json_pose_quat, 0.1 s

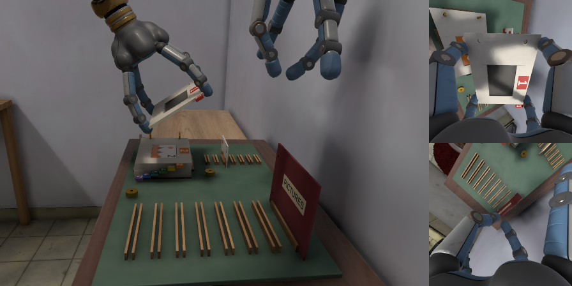R 786 -151 1170, -12 0 -99, 99 0 -12, 8, tips 0 -14 179, 141 0 162, 0 14 178, -143 0 160. L 616 66 1068, 55 1 -83, 59 70 40, 186, tips 0 107 179, 96 -1 181, 3 -98 180, -101 2 180. Base. Camera 613 -627 1217, 13 93 -34, 99 -12 5
{"right": {"position": [0.786, -0.151, 1.170], "rotation": [0.044, -0.706, -0.705, 0.044], "gripper": 0.008, "thumb": [0.000, -0.014, 0.179], "index": [0.141, 0.000, 0.162], "middle": [0.000, 0.014, 0.178], "ring": [-0.143, 0.000, 0.160]}, "left": {"position": [0.616, 0.066, 1.068], "rotation": [0.264, 0.366, 0.885, 0.116], "gripper": 0.186, "thumb": [0.000, 0.107, 0.179], "index": [0.096, -0.001, 0.181], "middle": [0.003, -0.098, 0.180], "ring": [-0.101, 0.002, 0.180]}, "base": [0.000, 0.000, 0.000]}

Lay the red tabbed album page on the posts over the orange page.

{"right": {"position": [0.807, -0.184, 1.151], "rotation": [0.013, -0.707, -0.707, 0.013], "thumb": [0.000, -0.013, 0.178], "index": [0.144, 0.000, 0.159], "middle": [0.000, 0.013, 0.179], "ring": [-0.146, 0.000, 0.158]}, "left": {"position": [0.604, 0.084, 1.040], "rotation": [0.160, 0.377, 0.910, 0.068], "gripper": 0.171, "thumb": [0.001, 0.096, 0.182], "index": [0.075, 0.007, 0.183], "middle": [-0.007, -0.076, 0.183], "ring": [-0.075, -0.007, 0.184]}}
